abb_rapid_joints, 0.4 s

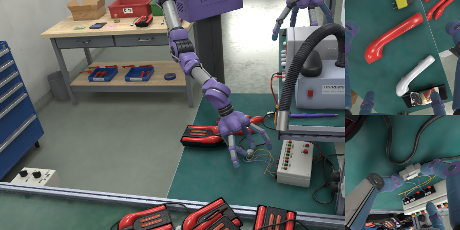R joints 40 9 47 42 -73 -34, 821 -313 30, 46 18 -87, 61 65 45, 83, tips 0 -10 178, 52 8 180, 0 92 179, -138 0 162. L joints 79 -20 38 70 -164 161, 737 14 424, 0 0 -100, -36 -93 0, 195, tips 0 110 179, 110 0 179, 0 -110 179, -110 0 179. Camera 1725 -931 926, -80 29 -53, 41 90 -13
T_ROB_R: MoveAbsJ [40.5,8.8,47.1,41.5,-72.8,-33.7], vmax, fine, tool0;
T_ROB_R: g_MoveTo 82.6;
T_ROB_R: Set_thumb [0.0,-9.8,177.6];
T_ROB_R: Set_index [52.0,8.3,180.2];
T_ROB_R: Set_middle [0.1,92.3,179.1];
T_ROB_R: Set_ring [-137.9,0.3,161.7];
T_ROB_L: MoveAbsJ [79.0,-20.2,38.4,69.8,-163.8,160.9], vmax, fine, tool0;
T_ROB_L: g_MoveTo 195.4;
T_ROB_L: Set_thumb [0.0,109.8,178.8];
T_ROB_L: Set_index [109.9,0.0,178.8];
T_ROB_L: Set_middle [0.0,-109.9,178.8];
T_ROB_L: Set_ring [-109.9,0.0,178.8];

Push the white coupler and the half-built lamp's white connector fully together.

T_ROB_R: MoveAbsJ [39.9,8.1,46.5,40.0,-71.2,-34.0], vmax, fine, tool0;
T_ROB_R: g_MoveTo 81.3;
T_ROB_R: Set_thumb [0.0,-8.4,176.9];
T_ROB_R: Set_index [47.7,-1.2,181.6];
T_ROB_R: Set_middle [0.1,92.1,179.5];
T_ROB_R: Set_ring [-138.8,0.3,160.9];
T_ROB_L: MoveAbsJ [79.2,-20.2,37.9,69.0,-162.8,160.0], vmax, fine, tool0;
